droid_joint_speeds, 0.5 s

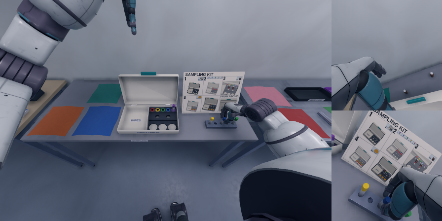R joints -16 48 23 129 36 -71 31, 450 -495 85, 0 1 -100, 97 -24 0, 22, tips 22 36 153, 30 77 155, 6 79 155. L joints 99 17 -55 86 49 -104 51, 785 -22 530, -1 0 -100, -100 0 1, 119, tips 22 14 152, 30 -130 154, 6 -130 154. Torso joints 548. Base. Head -14 50. Camera 131 -19 673, 62 -15 -77, -24 -97 0

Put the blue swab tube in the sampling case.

[0.00, 0.00, 0.00, 0.00, 0.00, 0.00, 0.00, 0.92, 0.000, 0.000, 0.000, 0.000, -0.006, -0.001, 0.000, -0.015, 0.000, 0.00, 0.00, 0.00, 0.00, 0.00, 0.00, 0.00, 0.00, 0.000, 0.000, 0.000, 0.000, 0.000, 0.000, 0.000, 0.000, 0.000, 0.000, 0.000, 0.000, 0.000, 0.00, 0.00]
